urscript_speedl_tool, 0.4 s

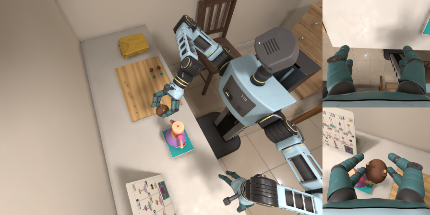R -13 618 308, -55 65 -52, -69 0 73, 50, tips 19 -34 131, 19 33 131, -19 33 131, -19 -33 131. L 284 735 -8, 0 100 0, -39 0 92, 112, tips 19 66 131, 19 -66 131, -19 -66 131, -19 66 131. Base. Camera 945, -2 89 46, 100 2 0

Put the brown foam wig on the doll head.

speedl(in_tool([0.035, -0.163, 0.055, 0.00, 0.00, 0.00]), a=5) # right
rq_move(139) # right
set_thumb([0.000, 0.000, 0.000]) # right
set_index([0.000, 0.000, 0.000]) # right
set_middle([0.000, 0.000, 0.000]) # right
set_ring([0.000, 0.000, 0.000]) # right
speedl(in_tool([0.000, -0.001, 0.000, 0.00, 0.00, 0.00]), a=5) # left
rq_move(0) # left
set_thumb([0.000, 0.000, 0.000]) # left
set_index([0.000, 0.000, 0.000]) # left
set_middle([0.000, 0.000, 0.000]) # left
set_ring([0.000, 0.000, 0.000]) # left
set_base([0.000, 0.000, 0.000])
